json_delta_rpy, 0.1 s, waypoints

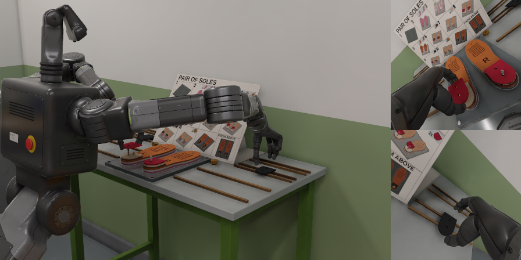R 613 -351 56, 1 0 -100, 100 0 1, 72, tips 15 3 124, 24 90 125, 6 91 125, -10 40 66, -21 39 60. L 362 58 80, 0 0 -100, -100 -1 0, 59, tips 15 -9 125, 24 -83 125, 7 -82 125, -10 -42 56, -22 -42 51. Base. Camera -690 -1274 582, 70 67 -26, 69 -72 -1

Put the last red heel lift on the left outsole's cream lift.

{"right": {"position": {"x": 0.0, "y": -0.8, "z": 0.3}, "thumb": {"thumb_x": 0.0, "thumb_y": -0.1, "thumb_z": 0.0}, "index": {"index_x": 0.0, "index_y": 0.7, "index_z": 0.0}, "middle": {"middle_x": 0.0, "middle_y": 0.2, "middle_z": 0.0}, "ring": {"ring_x": 0.0, "ring_y": -0.1, "ring_z": 0.0}, "little": {"little_x": 0.2, "little_y": 0.0, "little_z": 0.0}}, "left": {"position": {"x": -0.9, "y": -0.4, "z": 0.1}, "rotation": {"roll": -0.4, "pitch": -0.5, "yaw": -0.4}, "grip": 0.46, "thumb": {"thumb_x": 1.0, "thumb_y": -14.4, "thumb_z": -0.8}, "index": {"index_x": 0.0, "index_y": 6.9, "index_z": 0.2}, "middle": {"middle_x": -0.2, "middle_y": 8.1, "middle_z": -1.2}, "ring": {"ring_x": 0.4, "ring_y": 1.2, "ring_z": 0.9}, "little": {"little_x": 0.4, "little_y": 0.0, "little_z": 0.0}}, "base": {"forward": 0.0, "left": 0.4, "turn_left": 0.0}}
